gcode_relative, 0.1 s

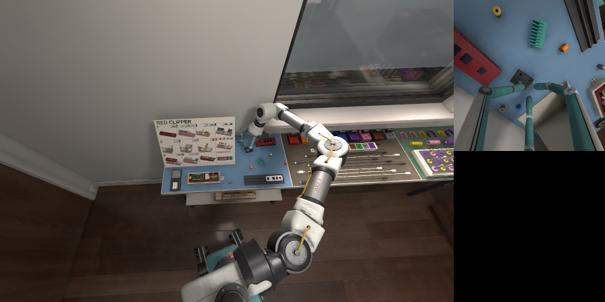R 595 -365 38, -2 28 -96, -5 96 28, 25, tips 0 -19 200, 17 9 200, -16 9 199. Base. Head -22 60. Camera 102 -36 1010, 46 -19 -87, -38 -92 0

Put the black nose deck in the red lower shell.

G91 G1 X1.0 Y-2.6 Z0.9 A-2.1 B0.8 C-4.5 S30.4
M100 (thumb) 0.0 -5.0 0.1
M100 (index) 3.9 2.0 0.0
M100 (middle) -3.4 2.0 0.0
